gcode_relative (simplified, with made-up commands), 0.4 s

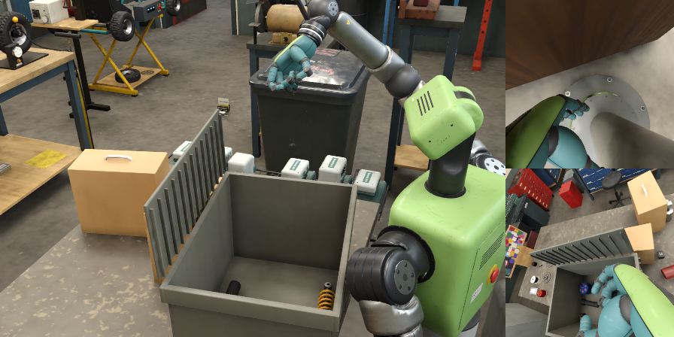R 406 69 1481, -66 62 -42, 73 41 -54, 21, tips 16 21 107, 17 71 107, 6 44 74, -10 40 66, -21 39 60. L 70 98 452, -42 -62 -66, -68 -26 68, 96, tips 15 12 123, 21 -106 124, 4 -106 125, -13 -107 122, -28 -105 102. Camera -305 916 1911, 61 -61 -50, -72 -69 -3

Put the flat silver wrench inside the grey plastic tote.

T1 G91 G1 X48.4 Y0.9 Z34.5 A16.2 B27.7 C-3.1 S15.6
T1 M100 (thumb) 0.4 6.1 -2.4
T1 M100 (index) 1.1 -5.8 -0.4
T1 M100 (middle) 0.0 0.0 0.6
T1 M100 (ring) 0.0 -0.1 0.7
T1 M100 (little) -0.2 1.0 0.1
